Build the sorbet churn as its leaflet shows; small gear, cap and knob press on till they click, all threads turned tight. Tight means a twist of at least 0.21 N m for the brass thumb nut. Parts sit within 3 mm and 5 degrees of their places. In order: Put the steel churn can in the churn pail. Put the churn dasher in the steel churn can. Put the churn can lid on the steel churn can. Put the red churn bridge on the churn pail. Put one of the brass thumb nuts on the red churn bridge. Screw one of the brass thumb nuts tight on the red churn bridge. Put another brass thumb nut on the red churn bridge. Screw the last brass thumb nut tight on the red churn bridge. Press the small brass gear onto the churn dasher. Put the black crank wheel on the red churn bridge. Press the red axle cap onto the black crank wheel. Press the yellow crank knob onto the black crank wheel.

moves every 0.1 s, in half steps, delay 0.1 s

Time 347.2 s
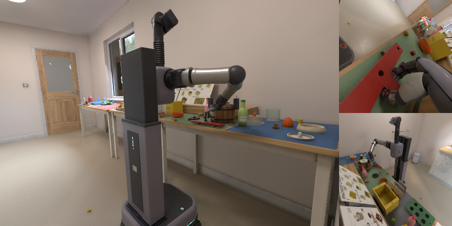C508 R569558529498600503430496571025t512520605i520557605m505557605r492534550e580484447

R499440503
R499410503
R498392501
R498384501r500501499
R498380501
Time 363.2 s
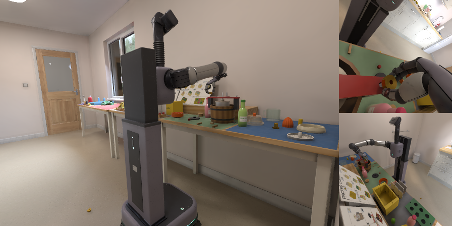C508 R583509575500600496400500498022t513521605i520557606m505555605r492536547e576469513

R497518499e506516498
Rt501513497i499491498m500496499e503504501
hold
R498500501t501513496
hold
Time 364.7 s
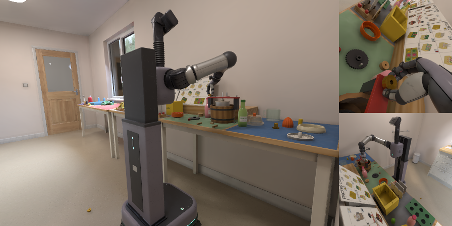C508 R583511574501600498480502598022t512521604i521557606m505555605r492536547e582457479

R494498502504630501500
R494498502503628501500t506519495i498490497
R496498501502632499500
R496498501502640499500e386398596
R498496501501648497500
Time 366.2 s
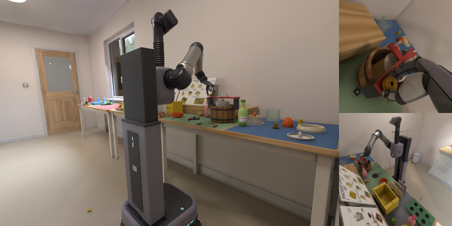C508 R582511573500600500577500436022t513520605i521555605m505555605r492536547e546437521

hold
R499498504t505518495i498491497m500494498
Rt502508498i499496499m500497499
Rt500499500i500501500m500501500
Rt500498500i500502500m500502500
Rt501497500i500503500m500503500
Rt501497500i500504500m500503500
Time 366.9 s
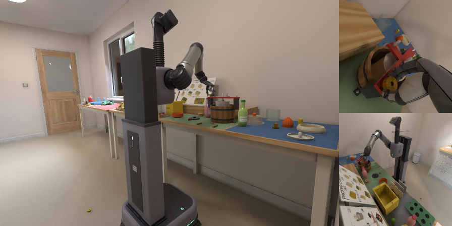C508 R583511573500600500576500435027t513518605i520558605m505558605r492536547e546437522

Rt500495500i500506500m500506500r500499503
Rt499497500r500499504
Rr500499504
Rr500499505
R497500499500498500500r500499504
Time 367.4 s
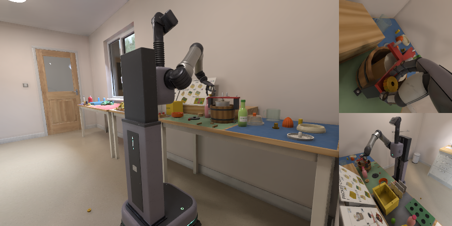C508 R583511574500600500576500435037t513514605i520564605m505564605r492535550e546437522

R499498498500466500500r500499504e506484477
R500498500500420500500
R500498500502376499500e520448416
R497498499500350500500
R496498499500340500500e549462382
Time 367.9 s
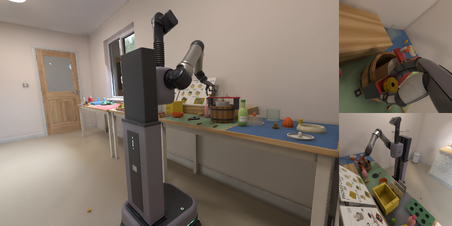C508 R583511574500600500592500460038t513514605i520564605m505564605r492534556e547433516

R494498500500336500500
R494498502501338502500
R494498502503342501500e597534375
R496498501502352499500
R498498501504362499500e616598395
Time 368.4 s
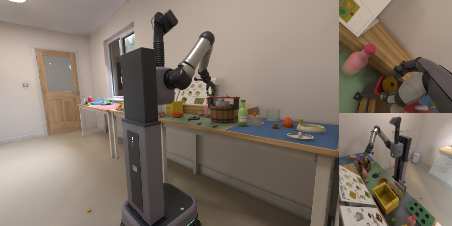C508 R582511574499600499573502568038t513514605i520564605m505564605r492534556e563432490

R500498500504372499500
R504498501502376499500
R506498498502376499500
R504498499502372499500
R502498499503360501500
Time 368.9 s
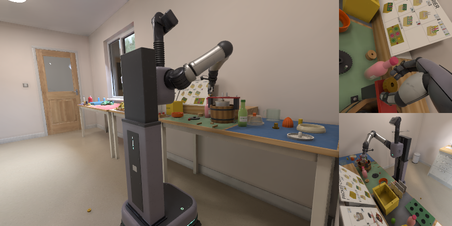C508 R582511574500600499506501600038t513514605i520564605m505564605r492534556e578450479

R500498500503348501500e530594568
R498498501503338503500
R494500502503334503500t500502500i499499500m500499500
R494500502503334503500t500507499i499497499m500497499r500500499
R492498500503348503500t500505500i500495500m500495500r500501500
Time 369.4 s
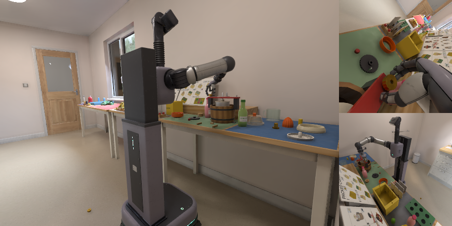C508 R583511574501600499415501553036t513515605i520563605m505564605r492534556e583468497

R492496500501390504500t500505500m500495500r500501500
R494496500t500503500i500496500m500496500r500500501
Rt500504500i500495500m500495500
Rt500499500i500495500m500495500
Rt500501500i500499500m500499500
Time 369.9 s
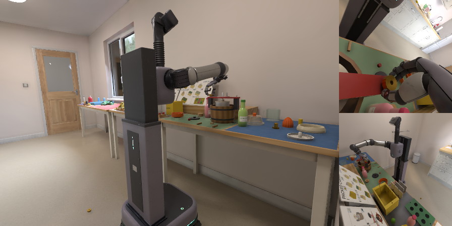C508 R582511574499600500400499497025t513520605i520558606m505557605r492534556e578470510

Rt500509498i499497499m500498499r500500499
Rt501516496i499495498m500496498r500500497
R500498500499514498500t501519495i499492498m500493497
R498498501499558498500t502517495r500500497e526498442
R497498499499604498500t502517495i499491498m500492497r500500498
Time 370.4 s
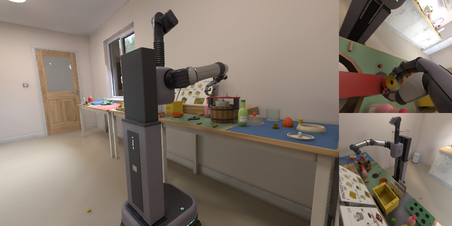C508 R583511574499600500400499500023t512522604i520558605m505556605r492534553e579470508

R499498498501640497500r500500498
R497498499502656499500r500500498
R497498499503662501500e512452364
R496498499503662503500i498490497r500500498
R496498501505654503500e479422419
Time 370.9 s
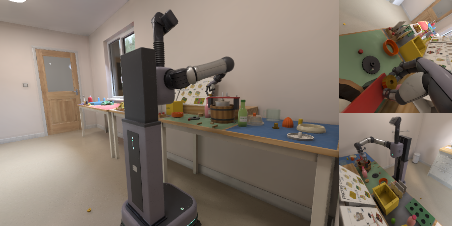C508 R583511574502600498438502578022t512522604i521558605m505556605r492534550e584463484

R494498502504644501500t503516495r500501498
R494498502504634501500e432372496
R494498502504630501500
R496498501503628501500t504518495i499493498r500501499
R498498501503634501500e372374588
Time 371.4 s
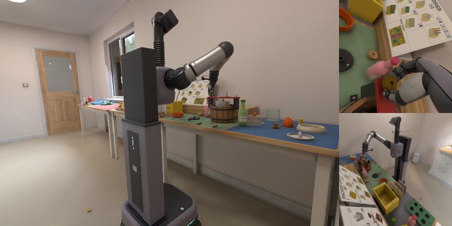C508 R583512574500600499525501597022t510520604i520556605m505555604r492535548e572440483

R498498501502642499500
R498496501501652497500t507519495r500501499e379438617
R498496501501660496500
R499496503501664496500e415500625
R499498503499666496500
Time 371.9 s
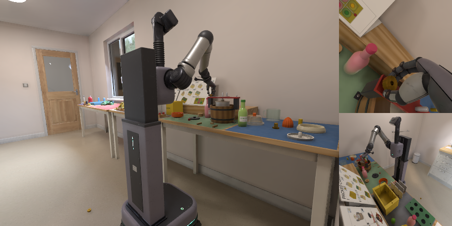C508 R583511573499600500593501536022t511521604i520556605m505555604r492536547e550427503

R497498505499666498500
R497498505497662499500e474564611
R495498506497622499500
R495498506498576501500
Rt507520495i499494499m500494498
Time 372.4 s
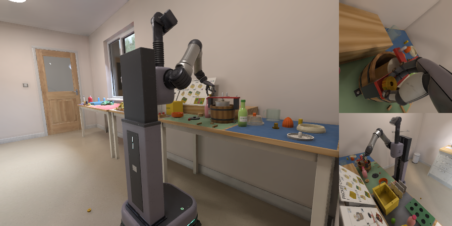C508 R583511573500600500582500442023t511520605i520556605m505555605r492536547e544436521

hold
hold
hold
Rt506515496i499493498m500494498
Rt502506499i500497499m500498499
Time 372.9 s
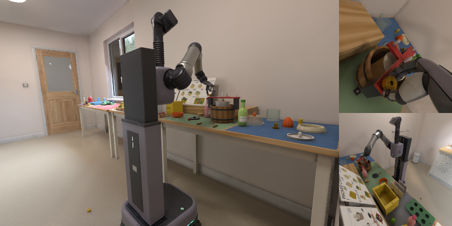C508 R582511573500600500576500434023t512521605i520557605m505556605r492536547e544437522

Rt500499500i500501500m500501500
Rt500498500i500502500m500502500
Rt501498500i500504500m500503500
Rt501497500i500505500m500504500
Rt501495500i500505500m500506500r500498503
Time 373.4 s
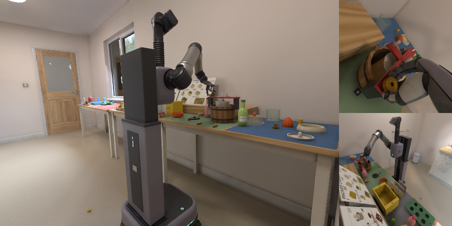C508 R583511574500600500575500434028t511518605i520559605m505558605r492536547e544437522

Rt501496500r500499504
Rt501498500r500499504
Rr500499505
R497500499500494500500r500499504
R500500500500456500500r500499504
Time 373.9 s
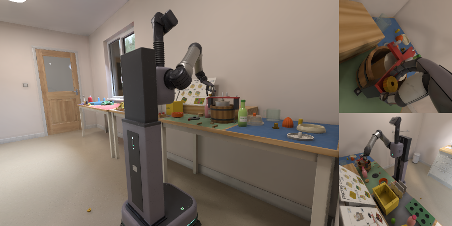C508 R583511574499600500576500434038t512514605i520564605m505564605r492534553e544437523

R500498500500410500500e504456444
R500498500502370499500
R497496499502348499500t500501500e528446395
R496498499502338499500
R494498500500336500500e568480376
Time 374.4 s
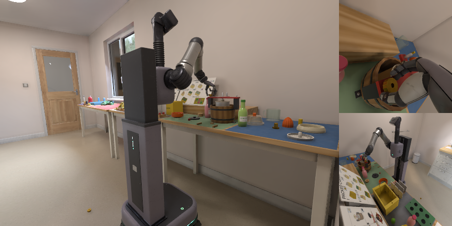C508 R583511574500600500600500493037t512514605i520564605m505564605r492534556e547428508

R494498500500338500500
R494498500500344500500e610538376
R496498501502354499500e626574379
R499498503504364499500
R503500501504372499500
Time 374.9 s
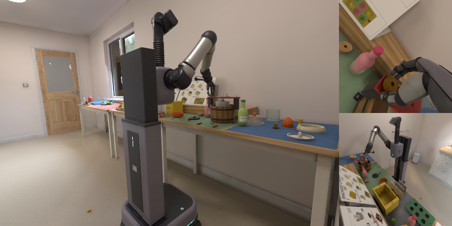C508 R582511574499600498557502582037t513515605i520564605m505564605r492534556e567435486

R504498501504376499500
R504498499502376499500
R504498499503370501500
R502498499501356502500
R500498500503344501500e529596573
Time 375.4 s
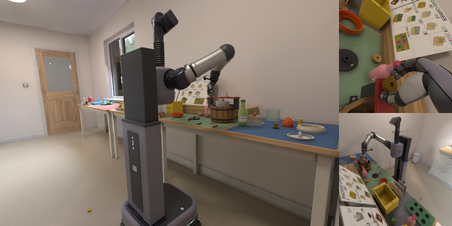C508 R583511574500600498478502598037t513515605i520564605m505564605r492534556e582458481

R496498501503336501500
R494498502503334503500t500503500i500499500m500499500
R494498500503334503500t501508499i499497500m500496499r500500499
R494498500501356504500t500506500i500495500m500495500r499500500
R494498500501400504500t500505500i500495500m500495500r499500500
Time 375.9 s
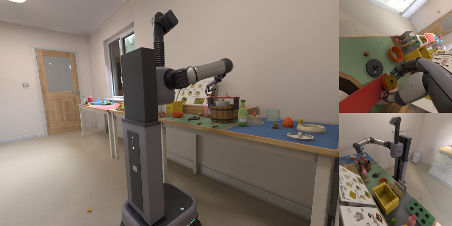C508 R583511574501600499408501539033t513518605i520563605m505563605r492534555e583468498

Rt500504500i500495500m500496500r500500501
Rt500499500i499500500m500495500
Ri500501500m500495500
Rt500503499i500498500m500499500
Rt500511498i500495499m500498499r500500498
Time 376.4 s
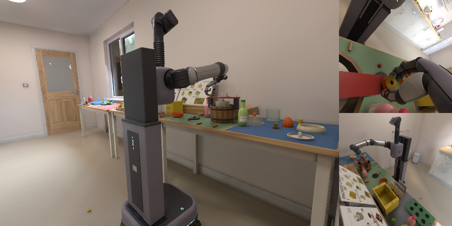C508 R582511574499600500400499497026t513519605i520560605m505556606r492534556e578470510

R497498499499500498500t500513497i500494499m500497498
R497498499499522498500t500510498i500495499r500500497
R498498501499566498500t501511498i499494499e527492433
R498498501499612498500t501513497m500495499r500500498
R499498498500644500500r500500498e540480360
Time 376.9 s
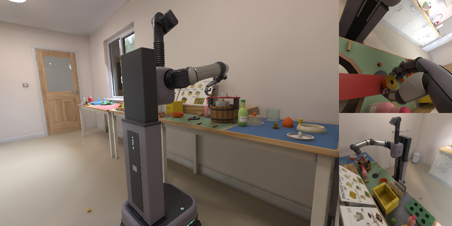C508 R583512574500600500400500506023t512522605i520558605m505557605r492534553e579469507

R497498499502658499500t502514496i499493498m500494498r500500498
R498498501503664501500t502515496i499492498r500500498
R496498501504660501500t503516495i499491498m499492497r500500498
R496498501505652503500t502517495r500500498e471412427
R494498502505640503500t502517495r500501498
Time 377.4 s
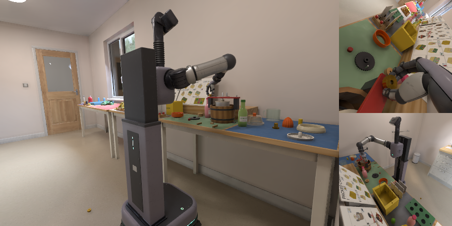C508 R583512574502600498450503587023t513522605i520558605m505556605r492534550e584462483

R495498504505634503500m500494498e423364507
R495498504503630501500
R497498503503630501500
R498498501502636499500t506518495i499494498r500501499e352374603
R500498500501644497500
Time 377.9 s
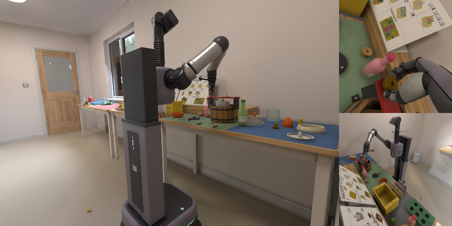C508 R582512574499600499536502593022t509521604i520556605m505556605r492535548e570438484

R501498502501654496500t508519494
R501498502501662496500e389480627
R501498504501666496500
R499498504499666496500t505518495i499492498r500501499
R499498504499666498500e462556614
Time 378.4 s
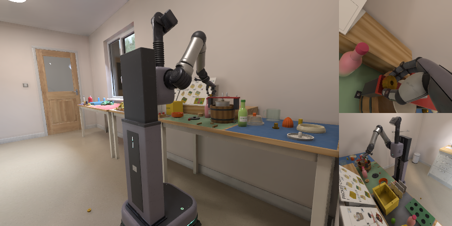C508 R583512573499600500598501521023t513521605i520557605m505555605r492536547e546426506

R497498505497654499500
R495498506498612501500
R495498504498566501500i499495499m500496498
hold
hold
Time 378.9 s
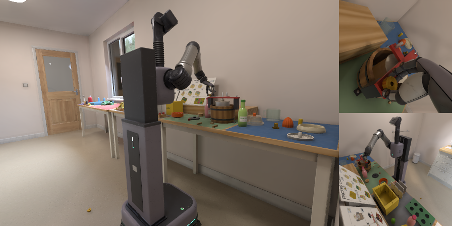C508 R582512573500600500577500437023t512521605i520557605m505556605r492537546e541436523

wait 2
Rt504514497i499495499m500496499
Rt501504500i500499500m500499500
Rt500499500i500501500m500501500
Rt500498500i500502500m500502500
Rt501497500i500504500m500504500
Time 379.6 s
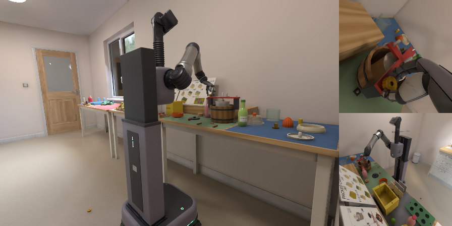C508 R583511573500600500575500434026t511519605i520558605m505557605r492537546e541436524

Rt501496500i500505500m500505500
R496500501t501495499i500505500m500505500r500499504
Rt501497499m500504500r500497505
Rr500498506
Rr500499505
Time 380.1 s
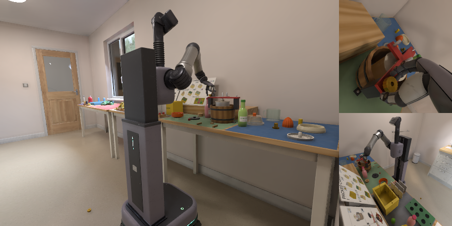C508 R583511574500600500576500434037t512514604i520564605m505563605r492534550e541436524

R498500501500490500500t500501500r500500504
R500500500500448500500e501472468
R500498500500402500500
R500498500500364500500e514440412
R497496499502344499500
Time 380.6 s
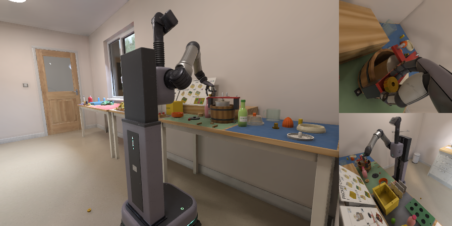C508 R583512574500600500587500450037t513515604i519564605m505564605r492534555e541434521

R496498499502338499500e550458384
R494498500502336499500
R492500500500340500500
R494498502500344500500e622538374
R494498502502354499500e645580375
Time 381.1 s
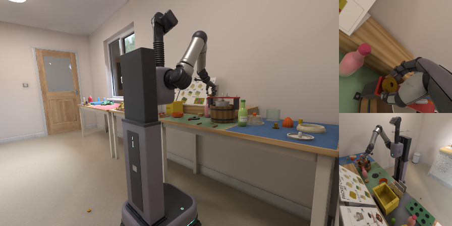C508 R583512574500600499582501558037t513515604i519564605m505564605r492534555e554427496

R499498503503364501500
R504498501504372499500
R506498498502376499500
R506498498502376499500
R503498497503368501500
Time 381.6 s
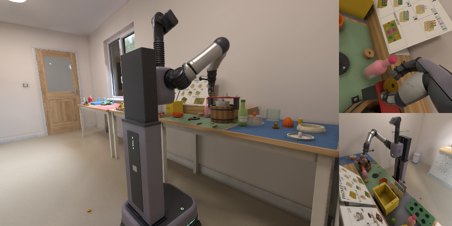C508 R582512574500600499507501600037t513515604i519564605m505564605r492534555e578450480

R502498499503356501500
R500498500503344503500e526594578
R498498501503336503500i500499500
R496500501503334503500t500502500m500499500
R494500500503332503500t500508499i500496499m500496499r500500499
